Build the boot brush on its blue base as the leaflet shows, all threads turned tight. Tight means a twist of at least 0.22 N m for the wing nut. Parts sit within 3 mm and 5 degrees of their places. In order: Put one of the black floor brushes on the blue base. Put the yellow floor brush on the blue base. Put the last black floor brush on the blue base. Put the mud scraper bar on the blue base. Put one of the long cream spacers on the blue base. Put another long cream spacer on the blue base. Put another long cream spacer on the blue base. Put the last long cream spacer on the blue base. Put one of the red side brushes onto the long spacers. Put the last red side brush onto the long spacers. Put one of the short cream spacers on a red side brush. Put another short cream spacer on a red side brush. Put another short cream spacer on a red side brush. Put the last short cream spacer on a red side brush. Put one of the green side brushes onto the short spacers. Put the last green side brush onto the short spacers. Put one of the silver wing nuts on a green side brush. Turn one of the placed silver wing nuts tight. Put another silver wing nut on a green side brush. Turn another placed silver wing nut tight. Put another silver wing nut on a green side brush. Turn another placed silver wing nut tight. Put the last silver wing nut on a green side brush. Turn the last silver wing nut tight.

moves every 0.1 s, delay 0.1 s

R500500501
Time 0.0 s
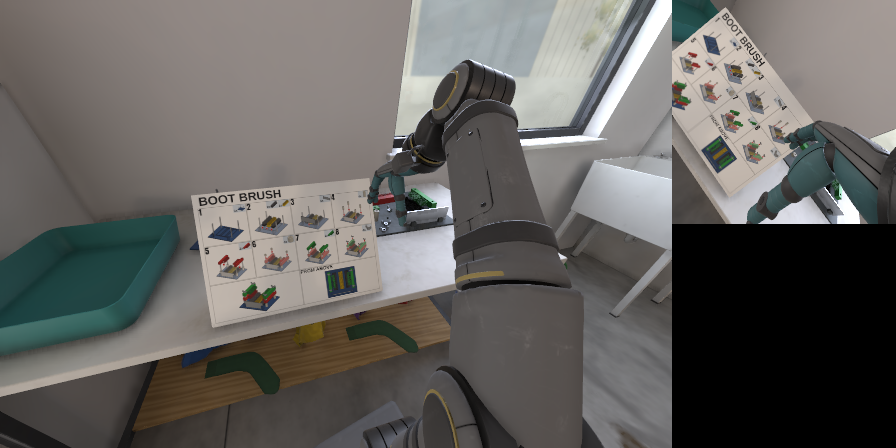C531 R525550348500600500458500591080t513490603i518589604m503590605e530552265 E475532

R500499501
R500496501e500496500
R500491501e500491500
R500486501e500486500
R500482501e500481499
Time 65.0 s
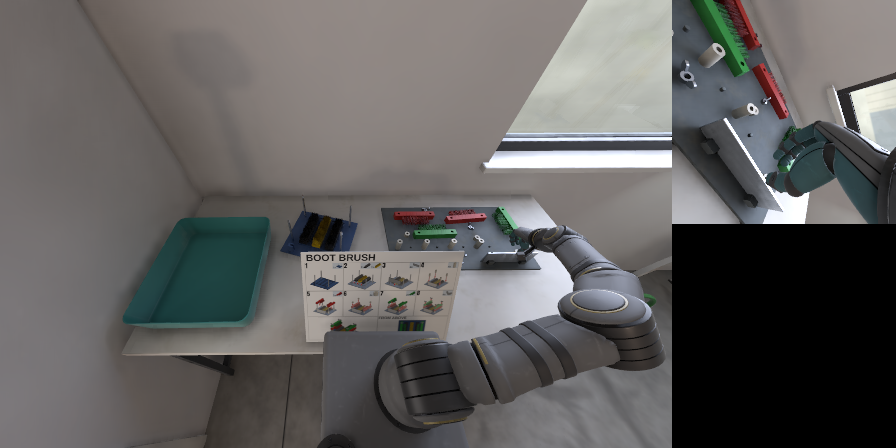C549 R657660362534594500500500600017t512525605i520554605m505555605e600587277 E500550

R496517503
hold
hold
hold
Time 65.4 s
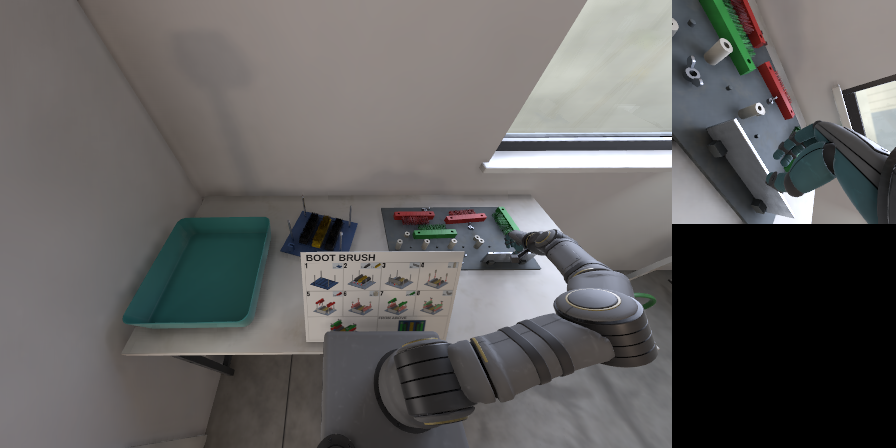C549 R656665362535594500500500600017t512525605i520554605m505555605e600589278 E500550

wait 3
R506507500499500500500
R511515500
R511521500
R505521500
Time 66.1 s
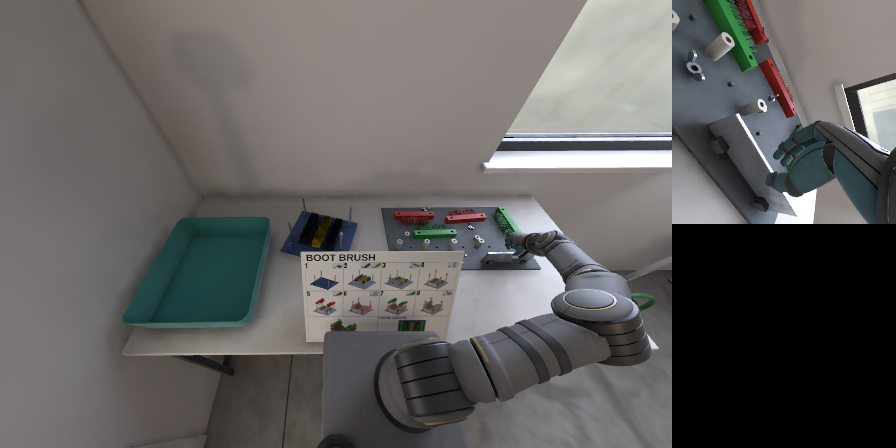C549 R658667362534594500500500600017t512525605i520554605m505555605e601591279 E500550

R501514500500500500500
hold
hold
hold
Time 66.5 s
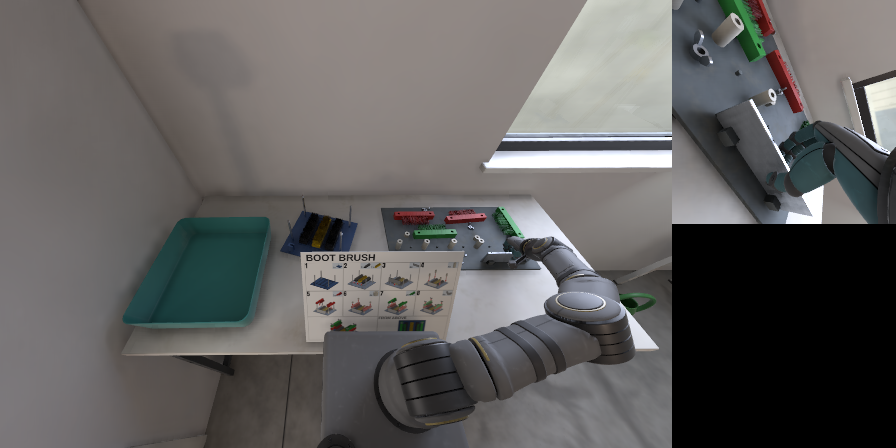C549 R659673362534594500500501600017t512525605i520554605m505555605e602596280 E500550

Rt500503500i500497500m500498500
Rt500506500i500495500m500496500
Ri500494500m500496500
Rt500505500i500494500m500496500
Rt500505500i500494500m500496500
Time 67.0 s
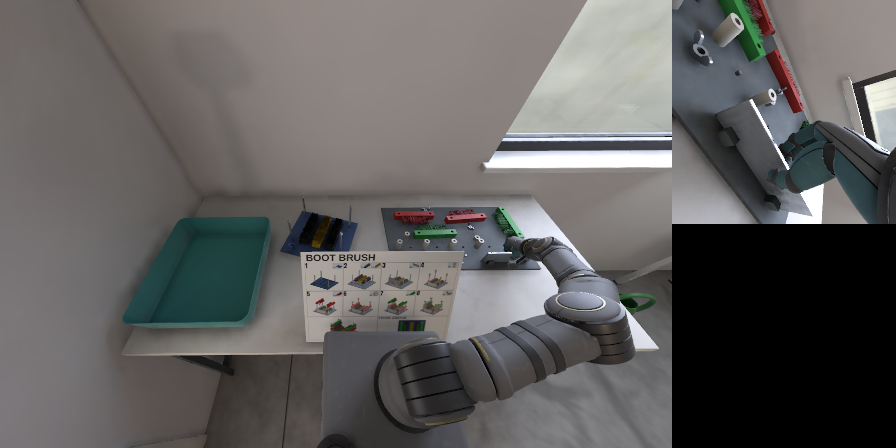C549 R659673362534594500500501600009t513529605i520550606m505552605e602596280 E500550

Rt500505500i500494500m500496500
Rt500500499i500499499m500495500
Rt500500499m500495500
Rm500495500
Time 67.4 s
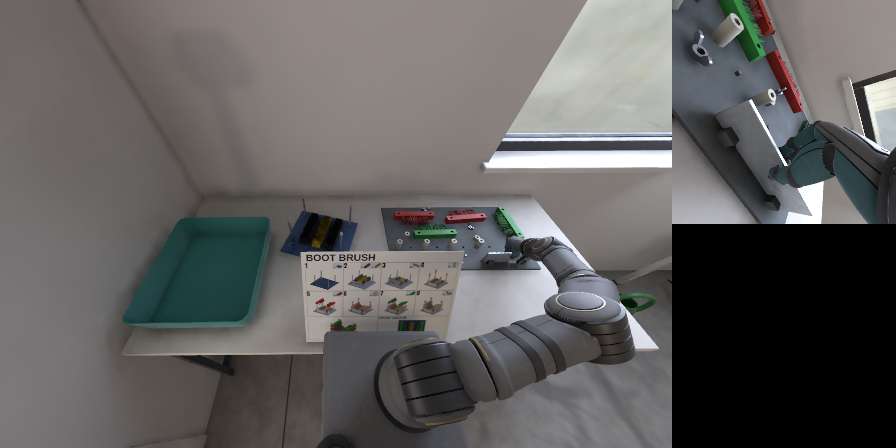C549 R659673362534594500500500600003t513531605i520546606m505547605e602596280 E500550

Rt501506498i499496499m500500499
Rt501512497i499493499m500499498
Rt501515495i499492498m500497497
Ri498492497m500495497
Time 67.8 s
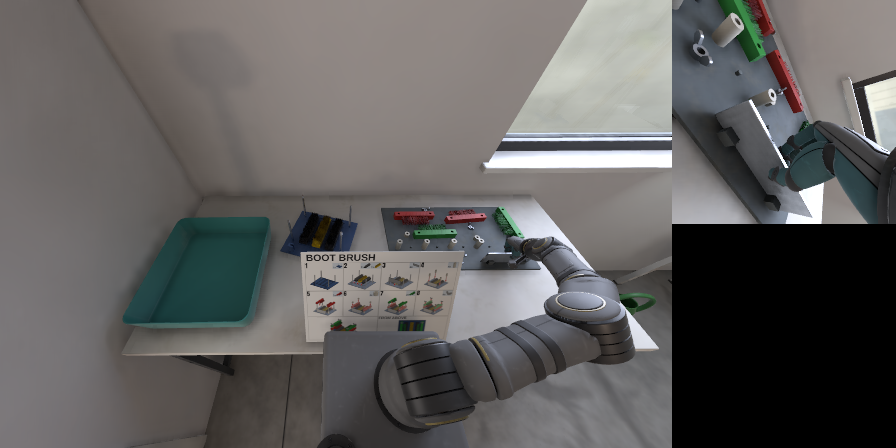C549 R659673362534594500500501600001t513532604i520545606m505546605e602596280 E500550

hold
Rm499495498
Ri498492497
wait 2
R500489500
R499477500
R493463501
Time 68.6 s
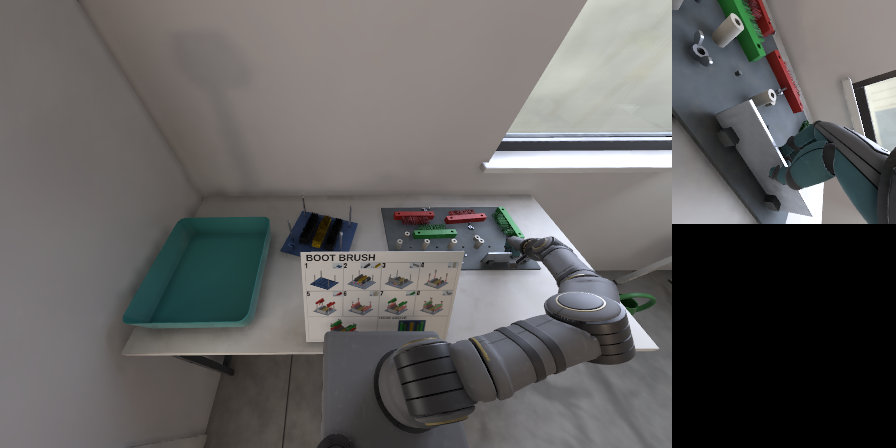C549 R659673362534594499500501600000t513532604i520545606m505546605e602595280 E500550

R483456502499500500500
R469454503499501500500
R456456503498502500500
R447459503498503500500
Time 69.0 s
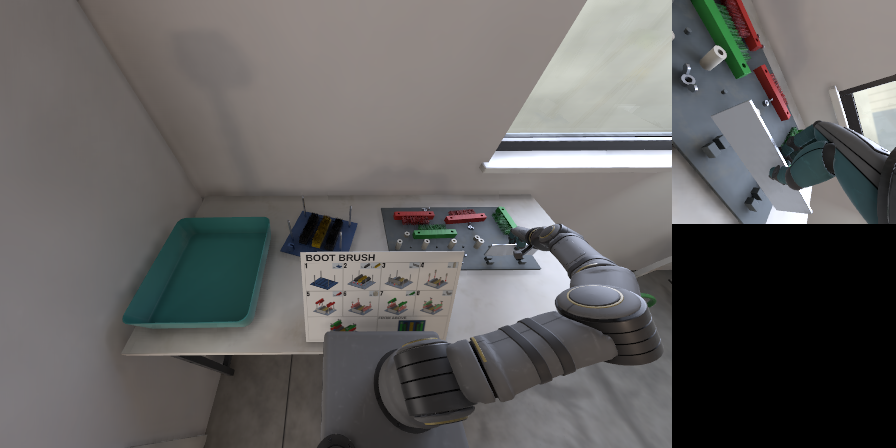C549 R652656363534594499500501600000t512532604i520545606m505546605e595578278 E500550

R444461503497503501500
R443464504497503501500
R442469504497503501500
R439475504497503500500
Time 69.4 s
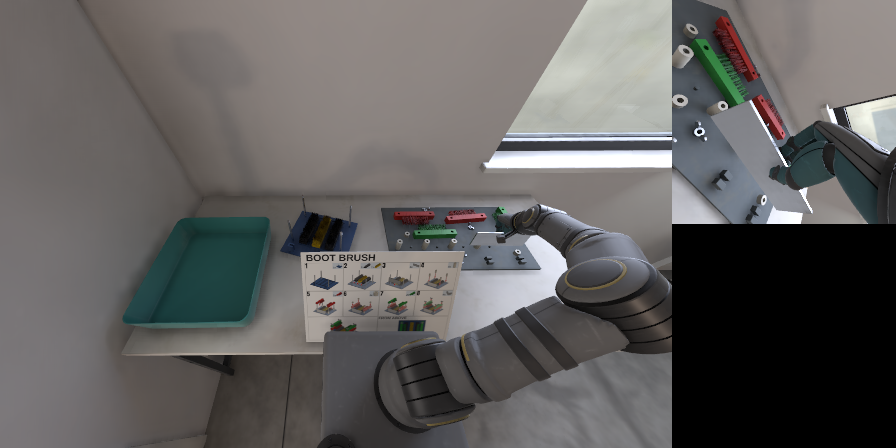C549 R634644363534594495504504600000t512532604i520545606m505546605e584565278 E500550

R436481504497503500500t502512496i498491496
R434487504497503501500
R433492505497503501500
R433496505497503501500
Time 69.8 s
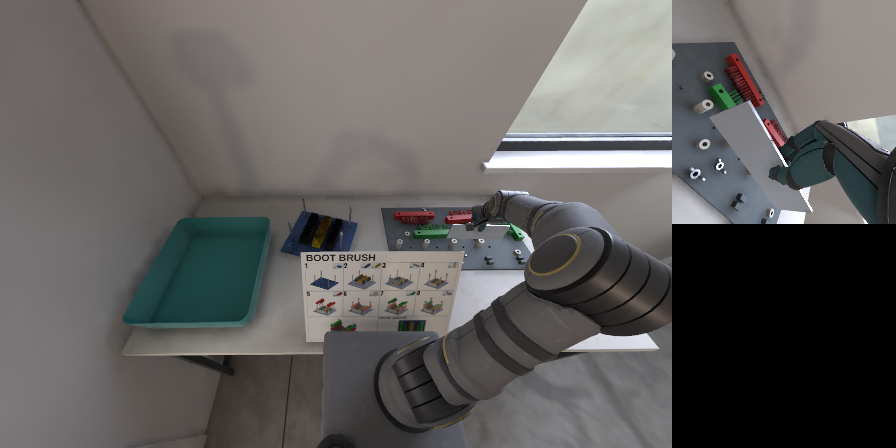C549 R611637365534594490508507599000t512532604i520544605m505546605e566554280 E500550

R432497505497503500500
R431498504497504500500
R431499504497504501500
R431499505497504501500e486498502
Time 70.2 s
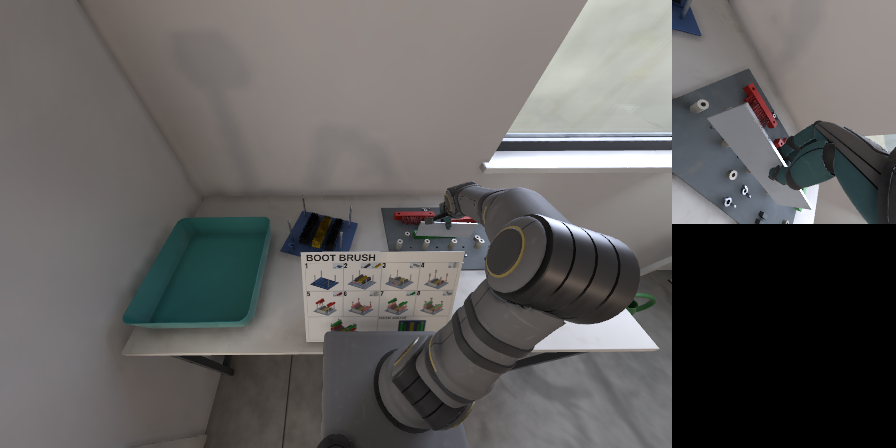C549 R586636366533593486511511599000t512532605i520544605m505546605e553549281 E500550

R431499505497503501500
R431498505497503501500
R430498505497503501500
R431499505497504501500
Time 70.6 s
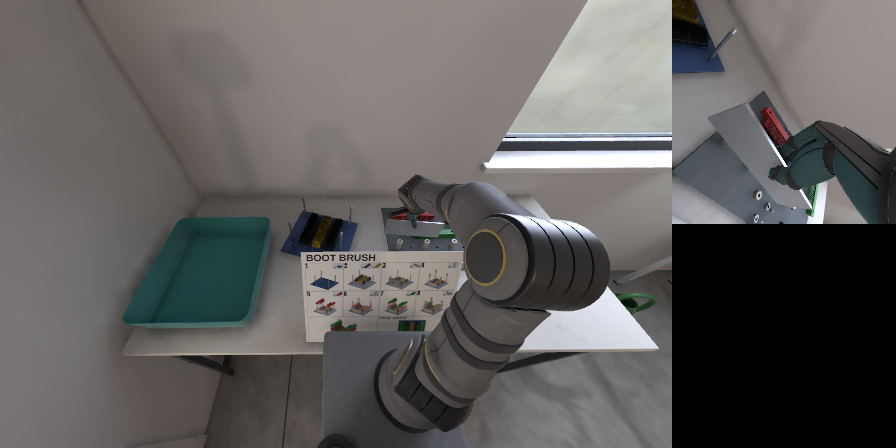C549 R560636367531593481516515598001t512532605i520544605m505546605e548549282 E500550

R431499504497504501500
R431499504497504501500
R431499504497503501500
R431499505497503501500
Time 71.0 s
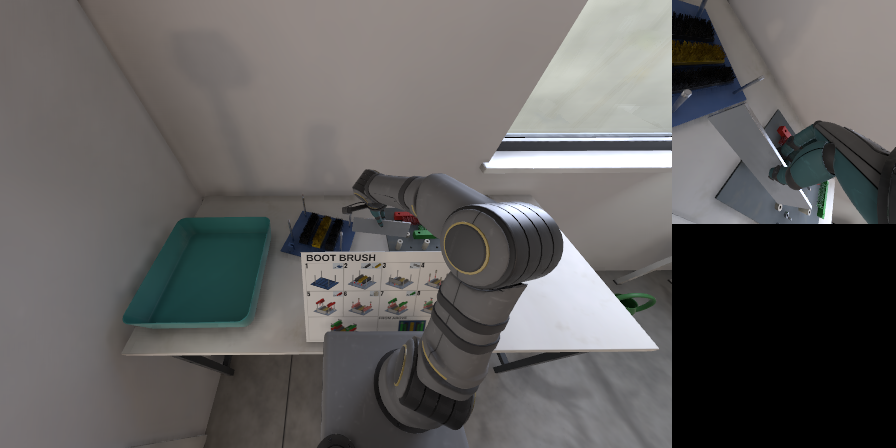C549 R531636369529592475521519596001t512532605i520544605m505546605e544553293 E500550

R432499505498503501500e483520533
R432499504498503501500
R433500504497503501500
R436503503497503501500
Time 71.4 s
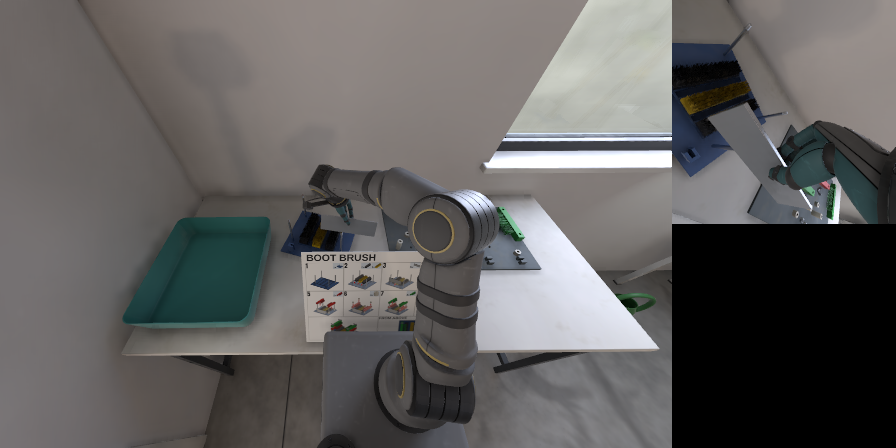C549 R508636370528592471524522595001t512532605i520544605m505546605e538558302 E500550

R441508503498503501500
R451517503498502501500
R462526503499502501500
R477539502
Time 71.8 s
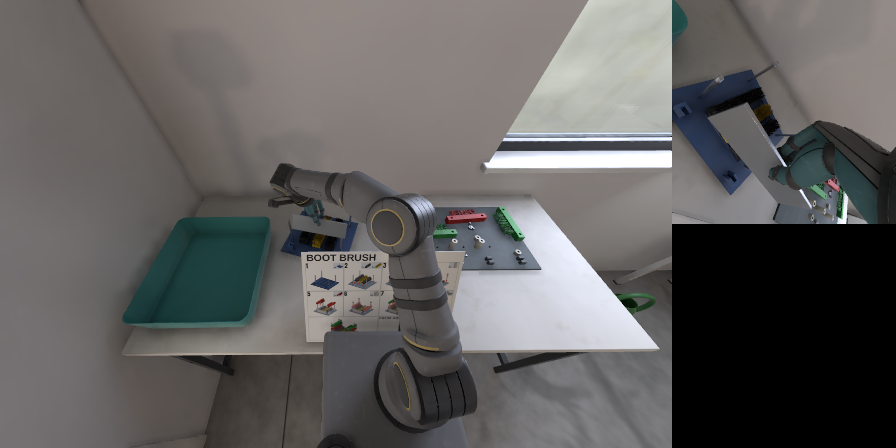C549 R484640372526591467528526592001t513532605i520544605m505546605e523572313 E500550

R489547501e489524513
R497548500e495521512
R500541500
R501525500
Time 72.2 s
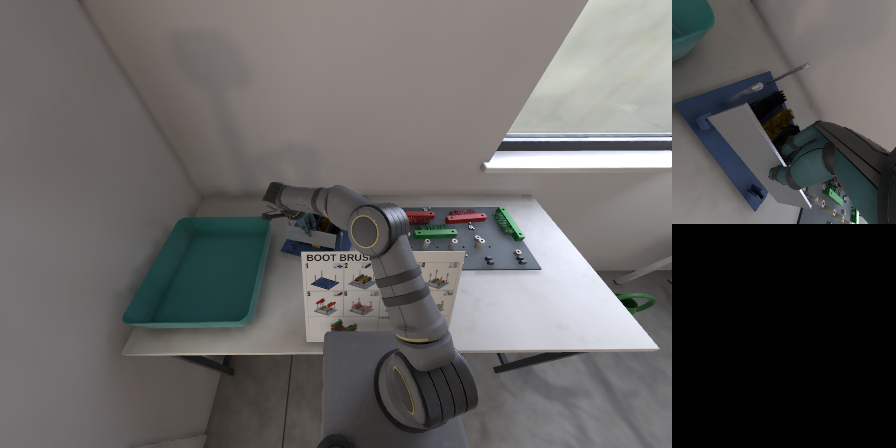C549 R479658372526591466529526592001t513532605i520544605m505546605e520581317 E500550

R501510499
hold
hold
hold
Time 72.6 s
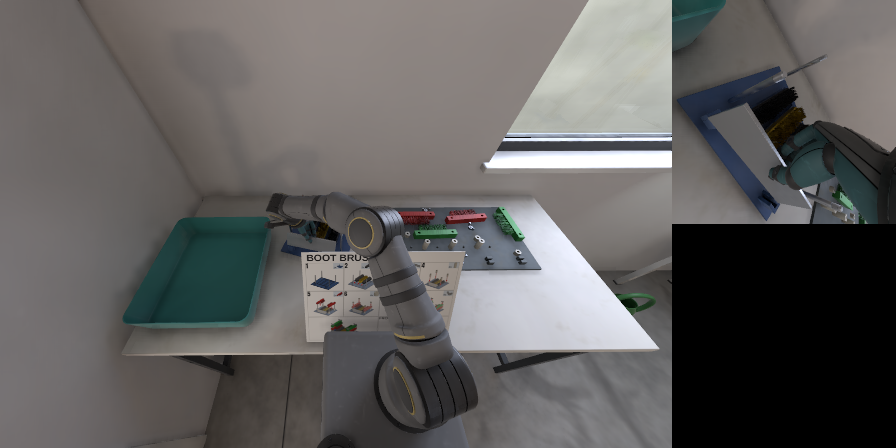C549 R479663372525591467528526592001t513532605i520544605m505546605e519582318 E500550

hold
hold
R502498500
R503498500
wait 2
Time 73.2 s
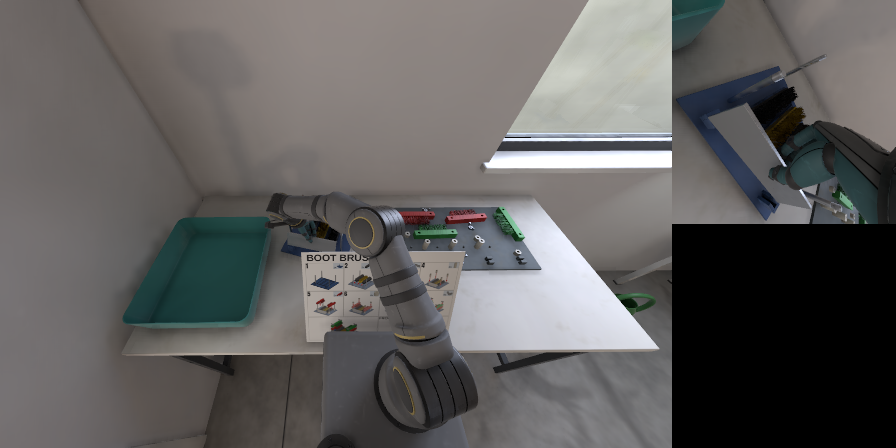C549 R479663372525591467528526592001t513532605i520544605m505546605e520581318 E500550

hold
hold
hold
hold
R501498500499502500500
